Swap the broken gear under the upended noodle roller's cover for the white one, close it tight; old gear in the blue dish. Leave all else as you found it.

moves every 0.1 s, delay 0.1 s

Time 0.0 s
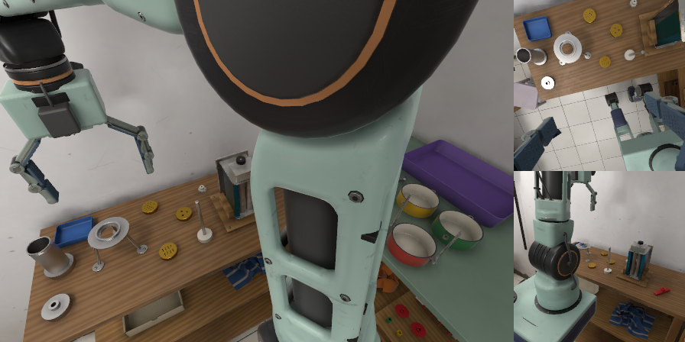C542 R436577324501600500588500547138e508503275

hold
B500502500
B500506500
B500513500
B500519500
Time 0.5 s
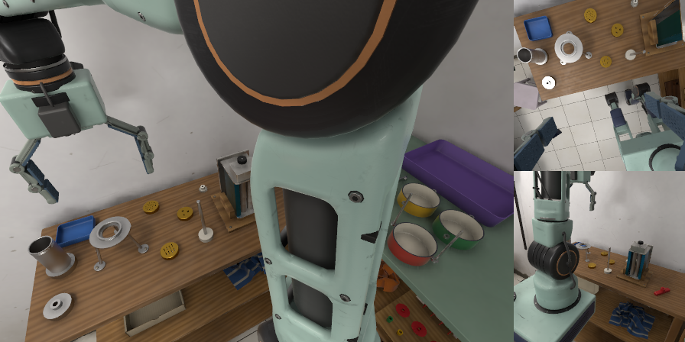C542 R435577323500600499588500547138e508503275

B500525500
B500529500
B500532500
B500534500
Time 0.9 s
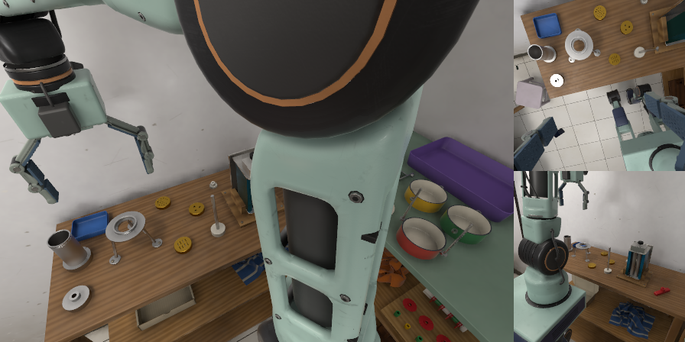C542 R436577324500600499588500547138e510503276

B500535500
B500535500
B500533500
B500531500
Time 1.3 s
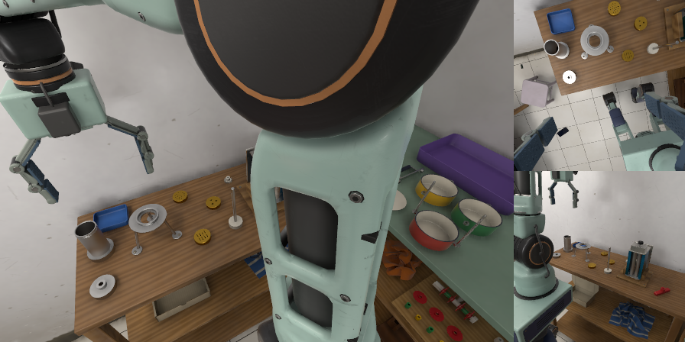C542 R436577324501600500588500547138e510503276

B500527500
B500522500
B500516500
B500509500
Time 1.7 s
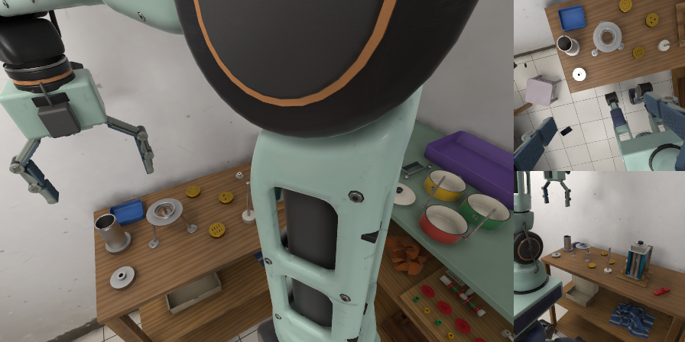C542 R436577324501600500588500547138e509503275

hold
hold
hold
hold
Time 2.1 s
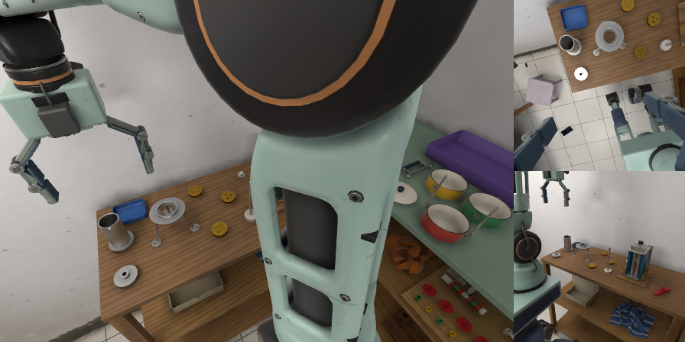C542 R435577324501600500588500547138e508503275

R501500501500501500500
R507501506500505500500
R514502512500511501500
R525504522500520501500
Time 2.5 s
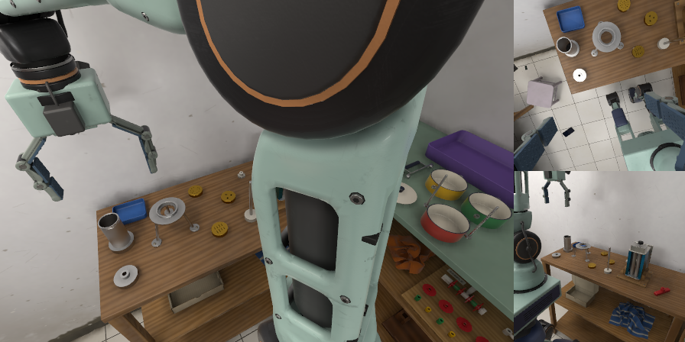C542 R438577325500600500590500543138e509503275

R534505529500527500497
R538506533500530500500
R539506534500531500485
R539505534501531499500
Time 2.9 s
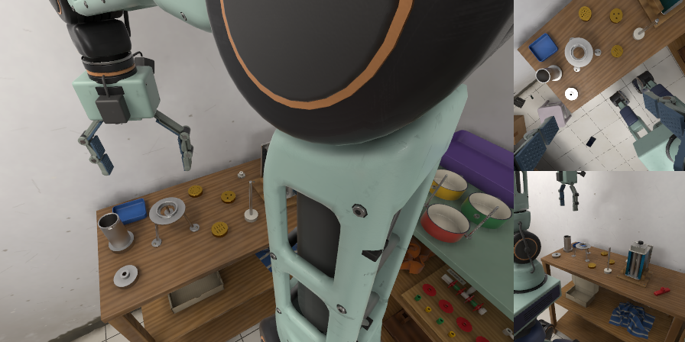C542 R452579338499600499600501504134e511502273

R540506535500532499480
R540506534500532500500
R540506535500532500480
R539506534501531499500
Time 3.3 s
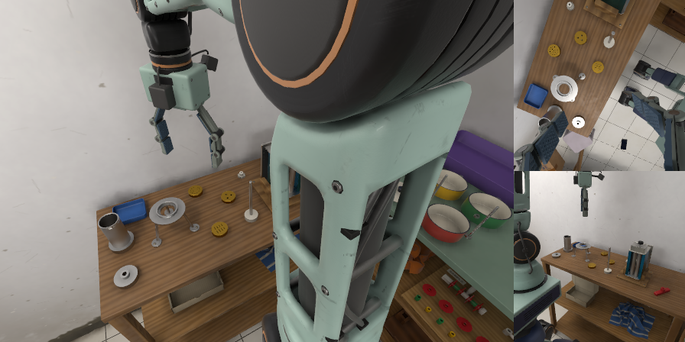C542 R469582352499600499590500457108e512502276

R539506534501531499481
R539505534501531500500
R539506534500531500481
R540506535500531500500
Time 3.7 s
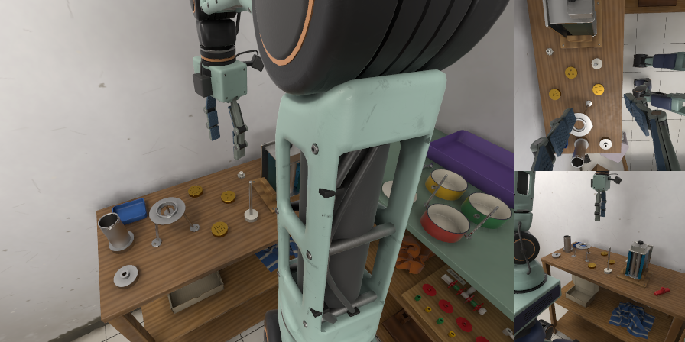C542 R486584367499600500561500421084e514504283

R539506535500531500480
R539505534501531500500
R539506533501531499480
R539506534501531499500
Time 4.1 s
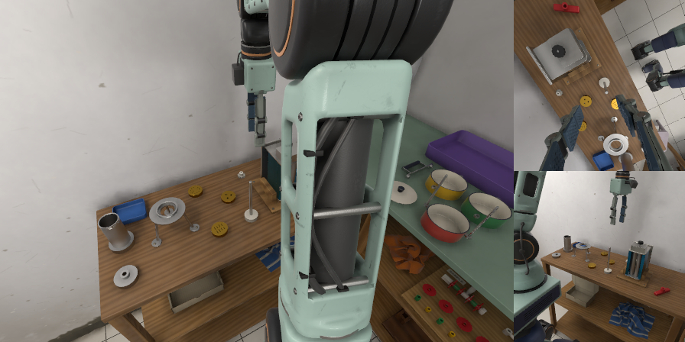C542 R503587382499600500518500402058e515507294

R539507534500531500490
R538508533500531500500e510514530
R536510530501529500500e510515528
R526512522501523500500e507512520
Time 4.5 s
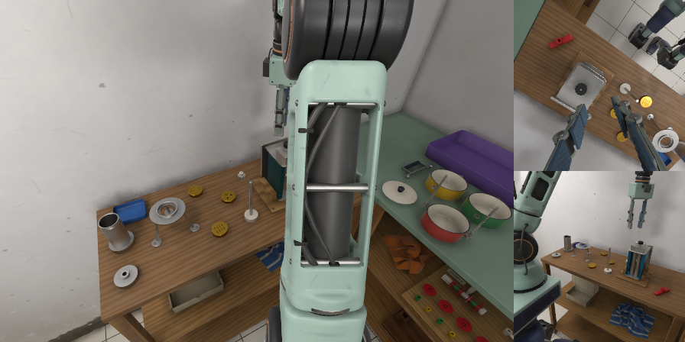C542 R520590396499600499471499404044e519512307

R515512513501515499500
R506507506501507499500
hold
hold
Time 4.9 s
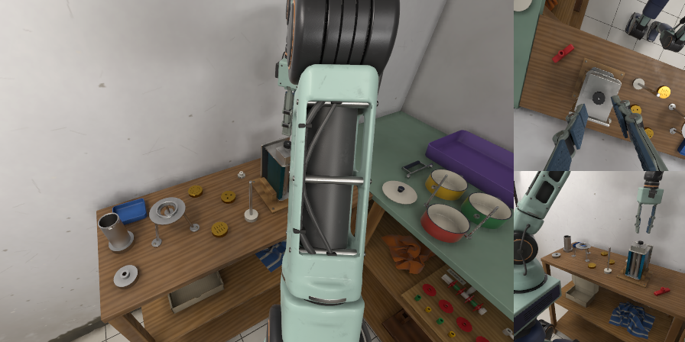C542 R526594401500600500453500412044e521516314

R500500500500500500500
R500500500
R500502500500501500500
R499509500500504500500
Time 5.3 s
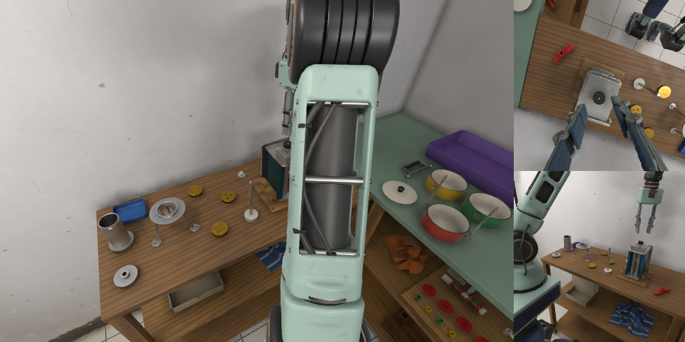C542 R526594401500600500453500412044e521516314

R498517501500509500500
R499527502500514500500
R499532502500516500500
R499526501500510500500
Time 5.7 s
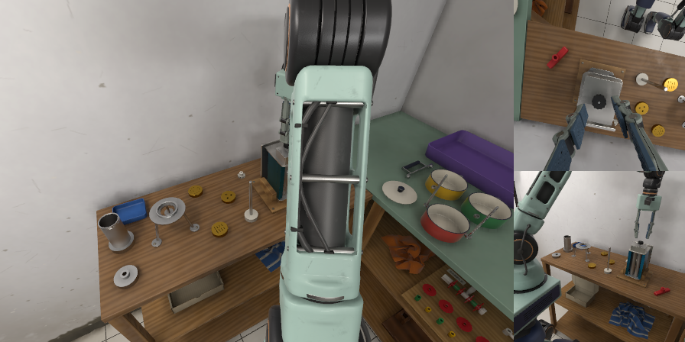C542 R526603402500600500440500420044e520517315

R500515500500504500500
R500507500
hold
hold
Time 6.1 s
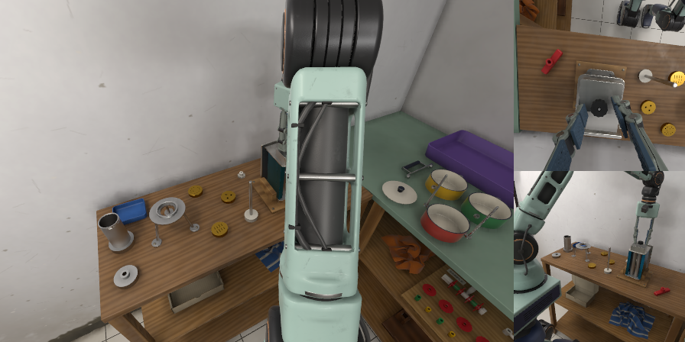C542 R526609402500600499434500425044e519518317

R500500500501500500473
hold
hold
hold
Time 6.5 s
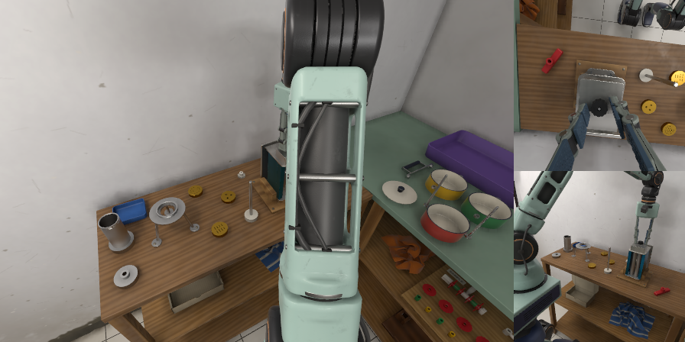C542 R526609402500600500434500425032e519518316

hold
hold
hold
hold
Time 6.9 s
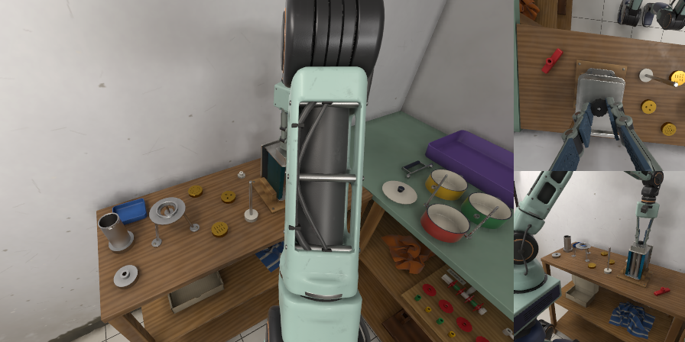C542 R526609402500600500434500425025e519518316

R500500500500493500500
R500500500500485500500
R500500500500474500500
R500500500500463500500
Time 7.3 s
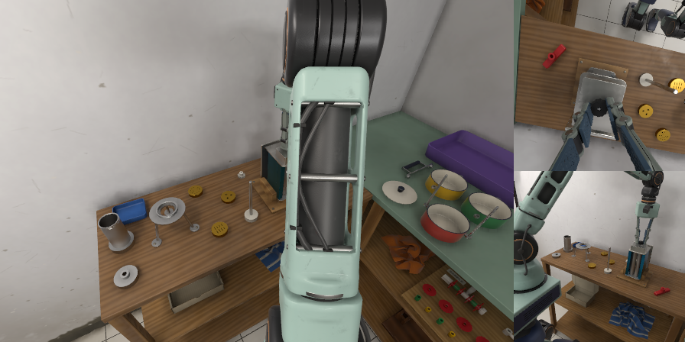C542 R526609402500600500446500416025e520518316

R500500500500453499500
R500500500500447499500
R500499500500444499500e513501500
R500499500500444499500
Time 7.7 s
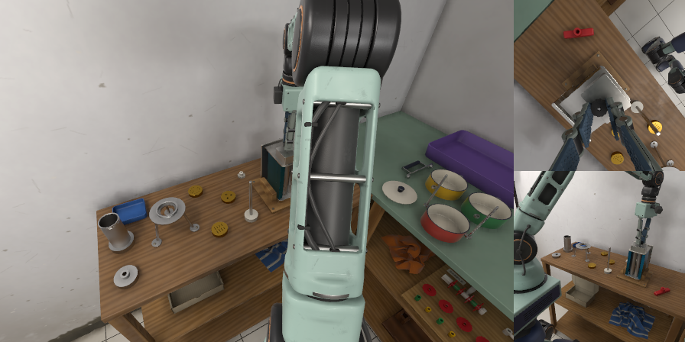C542 R526609402500600500514500401025e523518316

R500499500500445500500
R500499500500444500500
R500499500501445500500
R500499500501445500500
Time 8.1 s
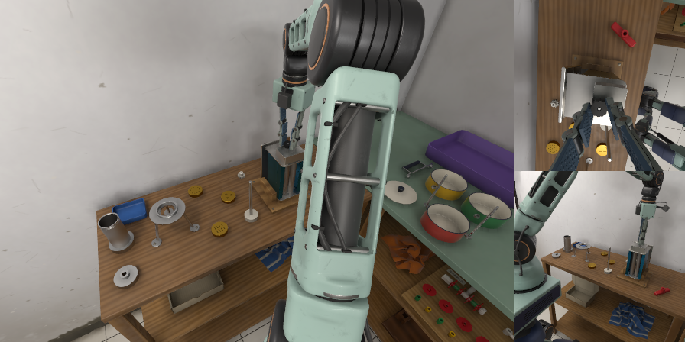C542 R526609402500600500583500444025e528519316

R500499500500445499500
R500499500500444499500e513502500
R500499500501444500500
R500499500501445500500
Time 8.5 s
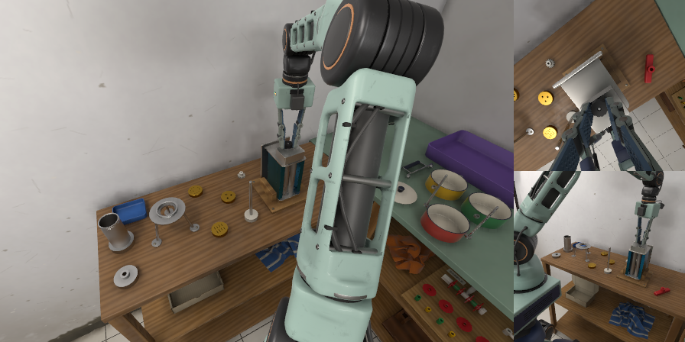C542 R526609402500600500597500523025e532519316

R500499500501445499500
R499499500500444499500
R499499500501445499500
R499499500501444500500e514505500
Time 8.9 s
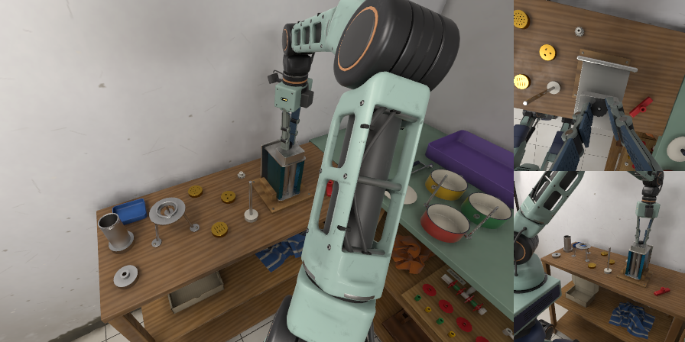C542 R526609402500600499550501587025e537521316

R499499500501444500500
R499499500501445500500
R499499500501444500500
R499499500501444500500
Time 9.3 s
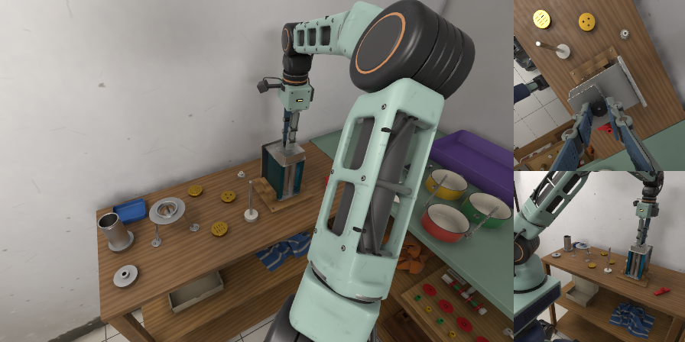C542 R526609402500600500470500595025e543523317

R500499500501444500500e516507501
R500499499501449500500
R500499499501468500500
R500499499501488500500
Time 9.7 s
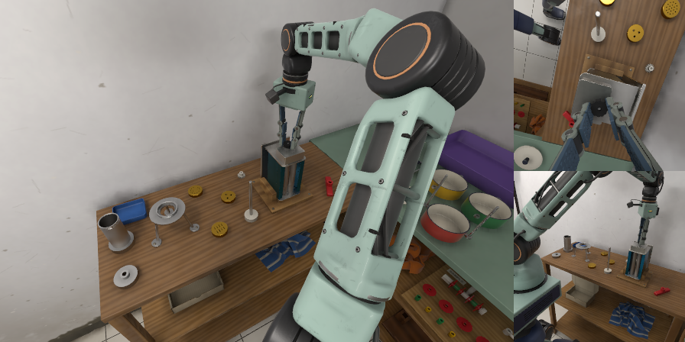C542 R526609402500600500412500548025e548526318

hold
R500499499500500500500
hold
hold
R500499499500504500511
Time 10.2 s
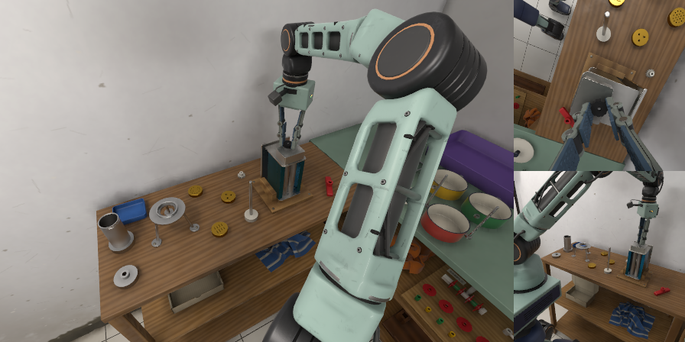C542 R526609402500600500410500543025e549526318

R500499499500511500500
R500499500500529500500
R499500501500547501500
R500501500500555501500
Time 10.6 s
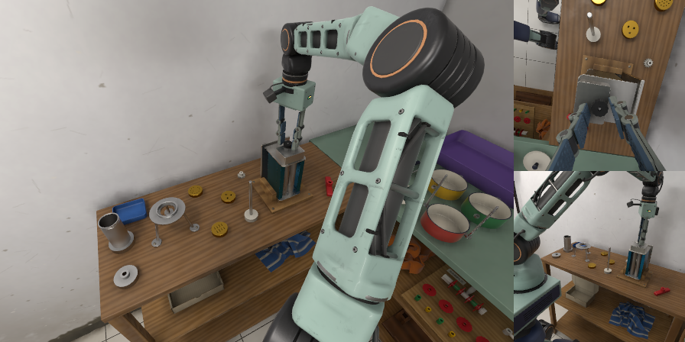C542 R526609402500600500427500569036e547525317

R500500500500556500500
R500500500500555500500e489495499
R500500500500555500500
R501500500500556501500
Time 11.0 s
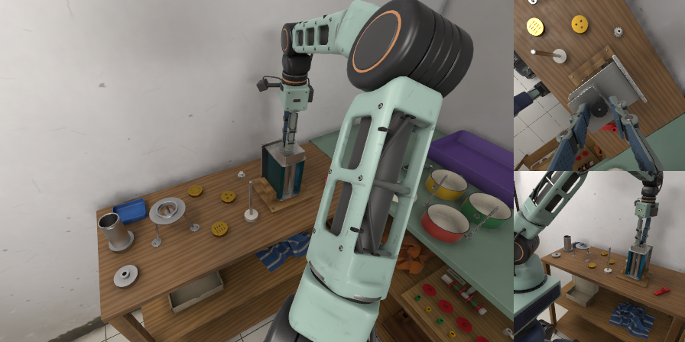C542 R526609402500600500502500600036e542522317

R499500500500556501500
R500500500500557500500
R500500500500556500500
R500500500500555501500
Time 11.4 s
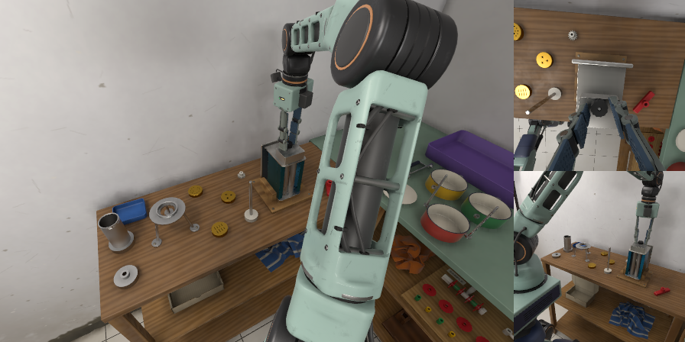C542 R526609402500600500575500566036e536520316

R500500500500556501500e492499500
R500500500499555501500
R500500500499556500500
R500500500500556500500
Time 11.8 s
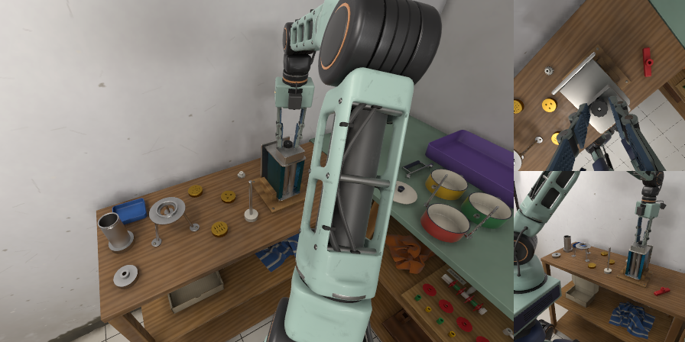C542 R526609402500600500599500489036e531519316

R500500500500557500500
R500500500500555501500
R500500500500556500500
R500500500500556500500
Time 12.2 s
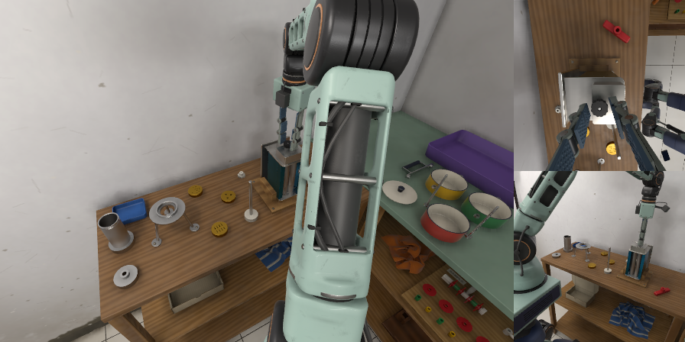C542 R526609402500600500558500419036e526518316

R500500500500556500500e493499500
R500500500500556501500
R500500500500556501500
R500500500500556500500
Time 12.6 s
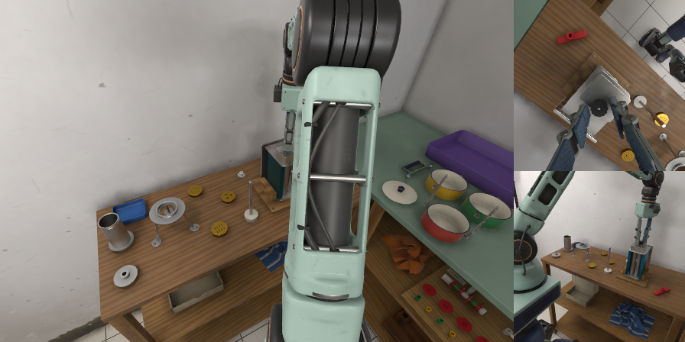C542 R526609402500600500479500402036e522518316

R500500500500556500500
R500500500500555500500
R500500500500551500486
R500500500500529500500
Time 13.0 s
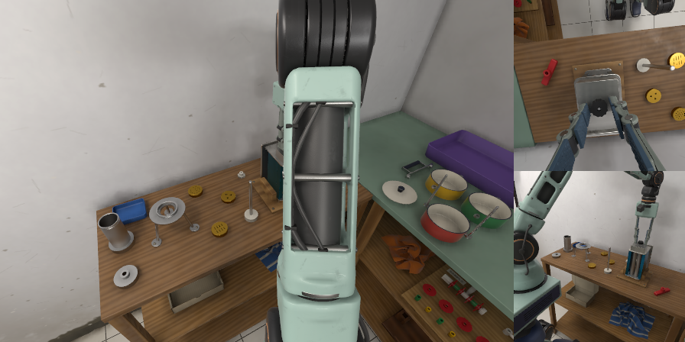C542 R526609402500600500414500449036e518518316

R500500500500501500500
R500500500500473500500
R500500500500454500500e512499500
R500500500500446500496
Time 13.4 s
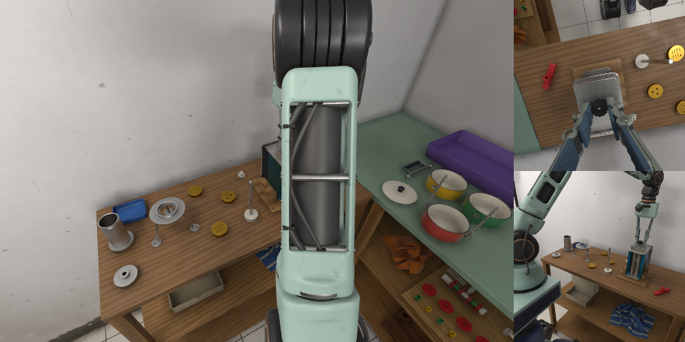C542 R526609402500600500420500440026e517518317

R500500500500444500500
R500500500500444499500
R500500500500444499500
R500500500500444500500
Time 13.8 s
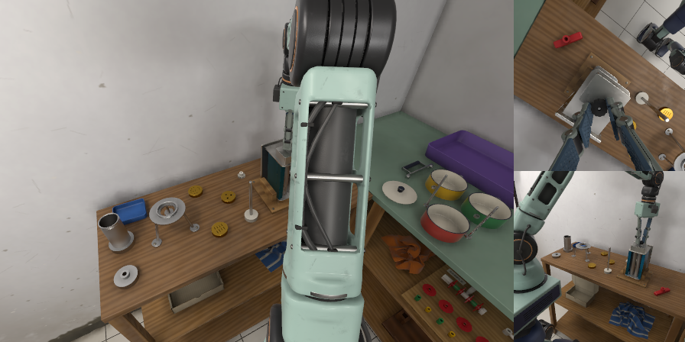C542 R526609402500600500490500400026e522518316

R500500500500444500500
R500500500500444500500e514502500
R500500500500444500500
R500500500500444500500
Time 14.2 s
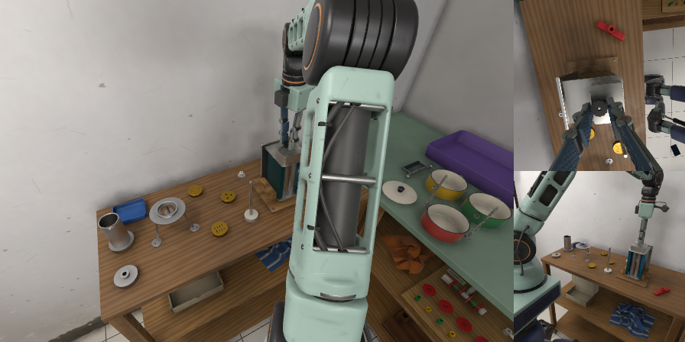C542 R526609402500600500566500425026e526518316

R500500501500444500500
R500500501500445500500
R500500500500443499500
R500500500501444499500
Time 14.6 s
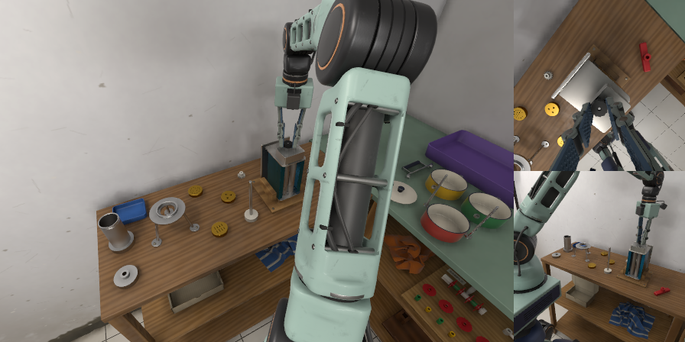C542 R526609402500600500600500500026e531519316

R500500500500445500500e514503500
R500500500500444500500
R500500500500443500500
R500500500500443499500
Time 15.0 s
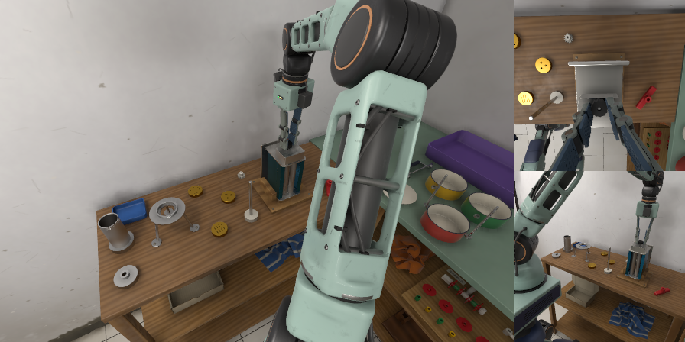C542 R526609402500600500559500581025e537521316

R500500500501445500500
R500500500501444500500e515505501
R500500500500445500500
R500500500500443500500
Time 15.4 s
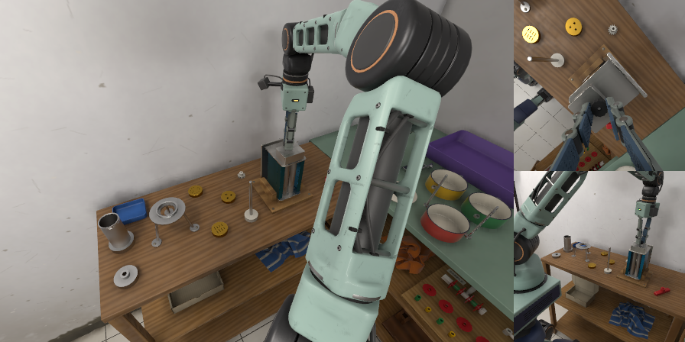C542 R526609402500600500491500600025e541522317

R500500500501443500500
R500500500501444500500
R500500500500448499500e514508502
R500500500500467500500
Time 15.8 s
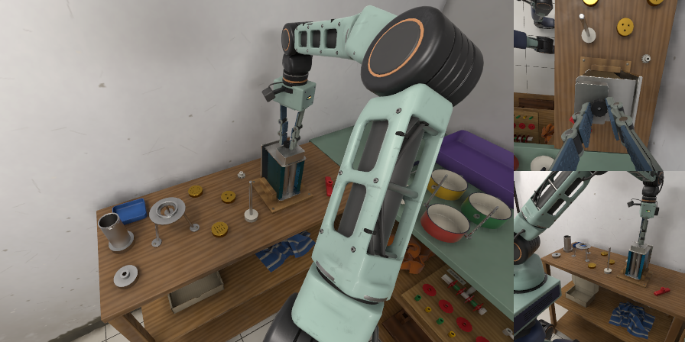C542 R526609402500600500420500560025e547525317

hold
R500500500500498500500
hold
hold
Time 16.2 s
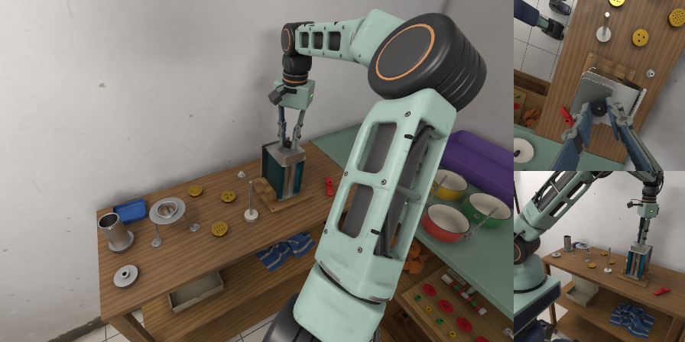C542 R526609402500600500410500543025e549526318

R500500500500505500510
R500500500500512500500
R500500500500528500500
R499500500500545500500
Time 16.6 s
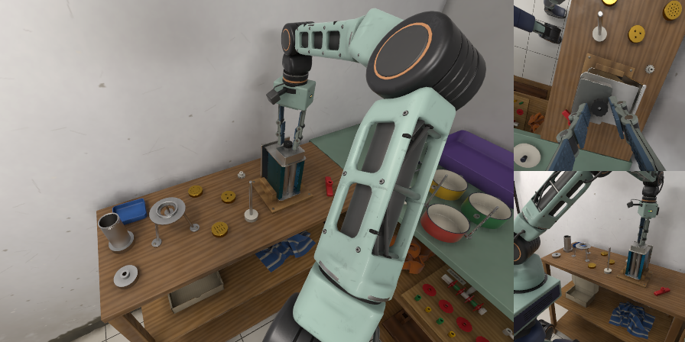C542 R526609402500600500416500555036e549526318

R499499500500555500500
R500500500500556501500
R500500500500556501500
R500500500500555500500e490496499
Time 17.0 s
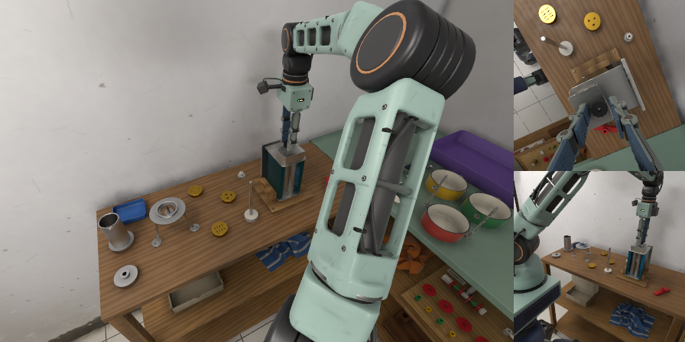C542 R526609402500600500481500598036e543523317

R500499500500555500500
R500500500500556500500
R500500500500556501500
R499500500500556501500
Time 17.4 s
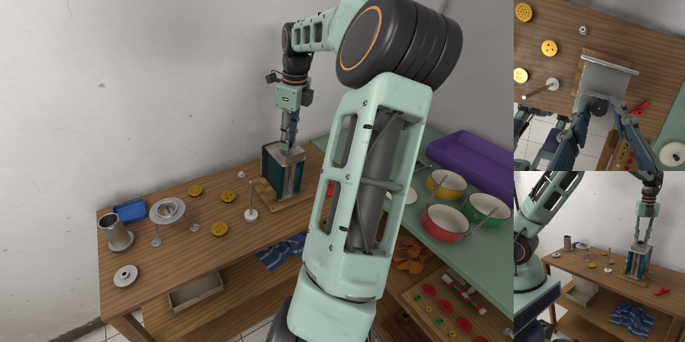C542 R526609402500600500560500580036e538521316

R500500500500556501500
R500500500500556500500
R500500500499556500500
R500500500499556501500
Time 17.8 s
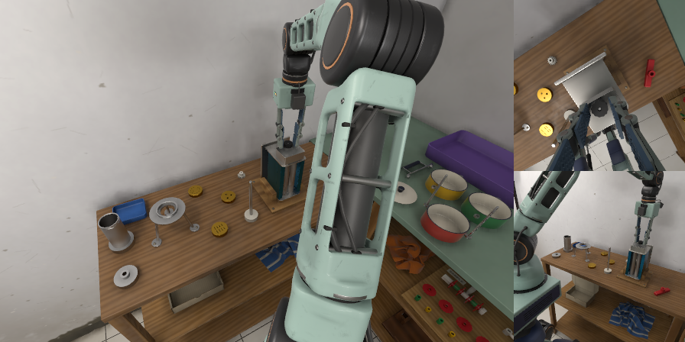C542 R526609402500600500600500509036e532519316

R500500500500555501500e493498499
R500500500500556500500
R500500500500557500500
R500500500500556500500
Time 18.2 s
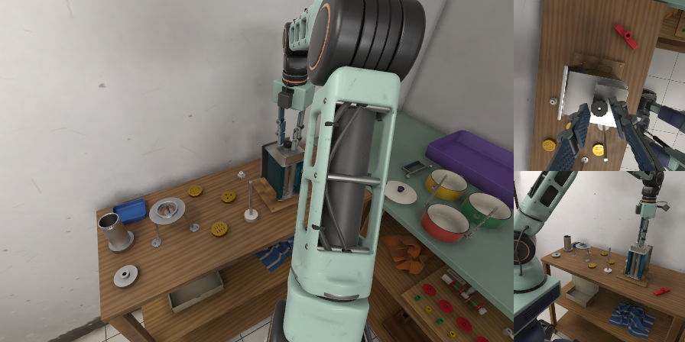C542 R526609402500600500574500432036e528519316

R500500500500555500500
R500500500500555501500
R500500500500556501500
R500500500500556500500e493500500
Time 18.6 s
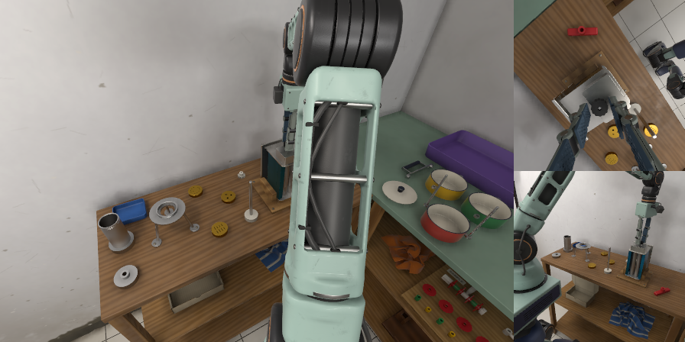C542 R526609402500600500500500400036e523518316

R500500500500556500500
R500500500500556500500
R500500500500556501500
R500501500500551501486
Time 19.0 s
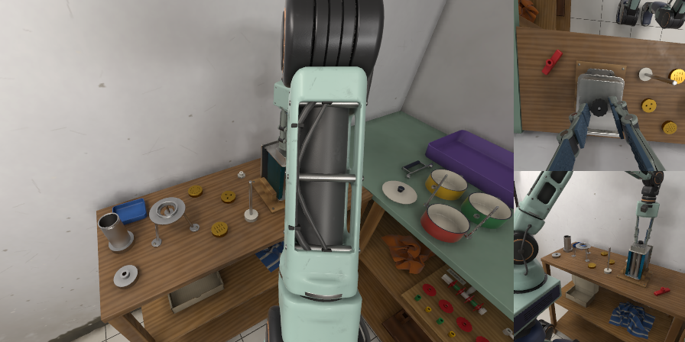C542 R526608402500600500425500434036e519518316

R500501500500529500500
R500500500500501499500
R500500500500473499500
R500500500500453500500
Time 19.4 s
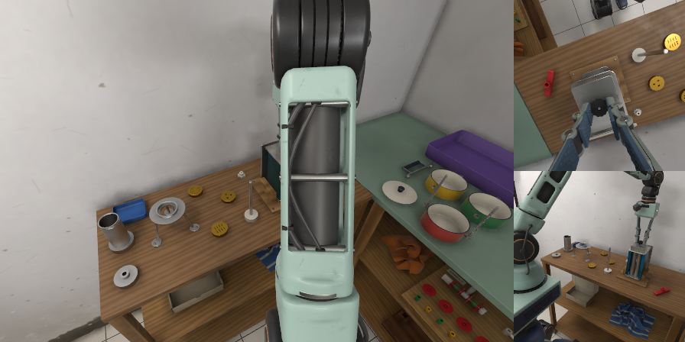C542 R526609402500600500410500456026e516518316

R500499500500446500500
R500499500500444500500e513500499
R500499500500443499500
R500499500500445500500
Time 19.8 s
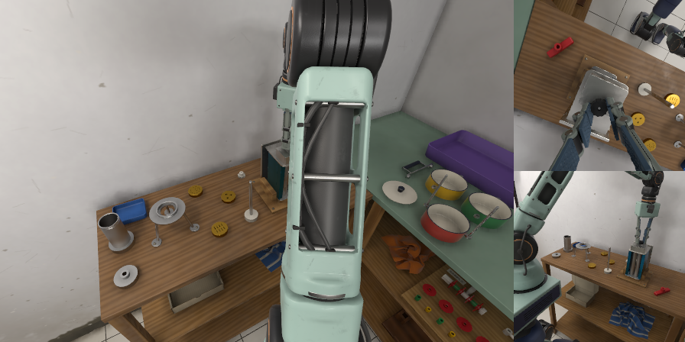C542 R526609402500600500469500405026e521518316

R500499500500444500500
R500499500500443500500
R500499500500445500500
R500499500500445499500e513501500
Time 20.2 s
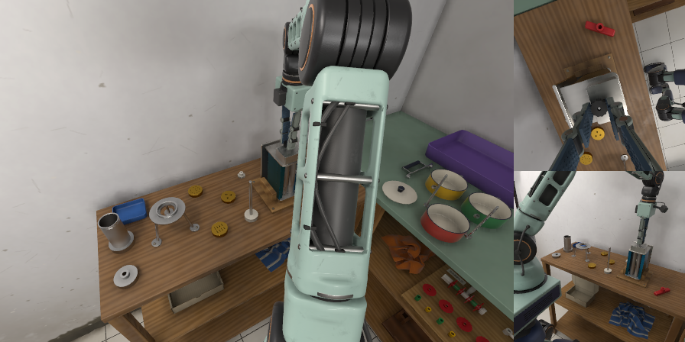C542 R526609402500600500550500413025e525518316

R500499501501444499500
R500499501500444500500
R500499501500444500500
R500499501501444500500
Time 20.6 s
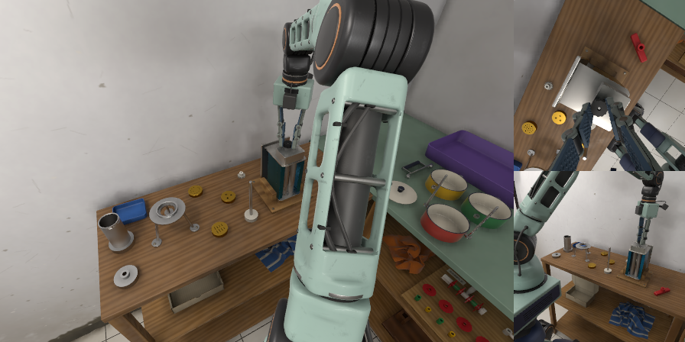C542 R526609402500600499598500479025e530519316

R500499501501445500500
R500499501501444499500
R499499501501443499500
R499499501500444500500e514504501
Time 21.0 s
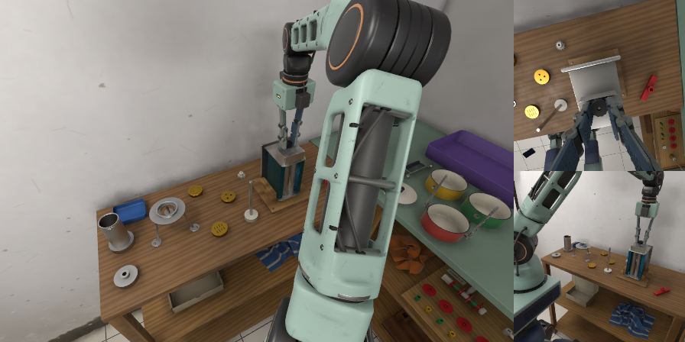C542 R526609402500600500582500558025e534520316

R499499501500444500500
R499499500501444500500
R499499500501444500500
R499499500500444500500
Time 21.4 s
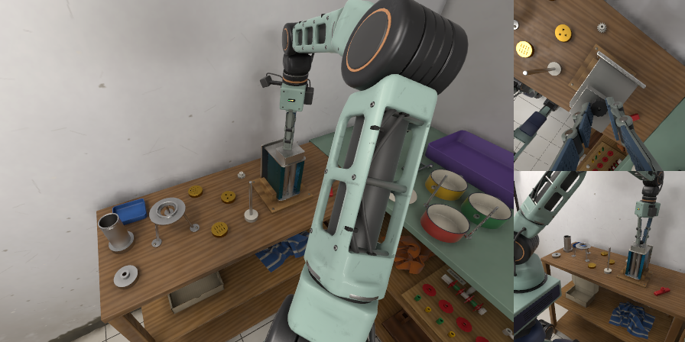C542 R526609402500600500511500599025e540522316

R499499500500444500500e515507502
R499499500501444500500
R499499500501444500500
R499499500500448500500
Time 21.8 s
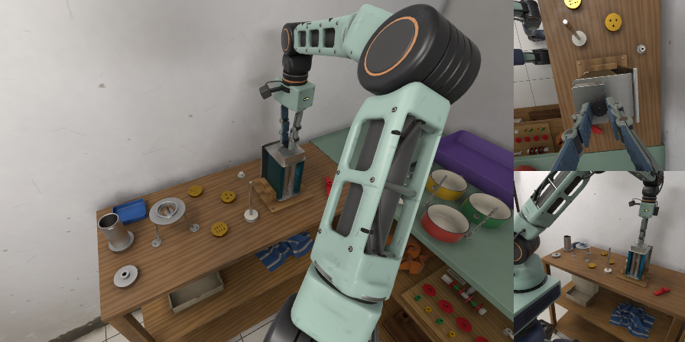C542 R526609402500600500434500575025e545524317

R500499499500467500500
R500499499500488500500
hold
hold
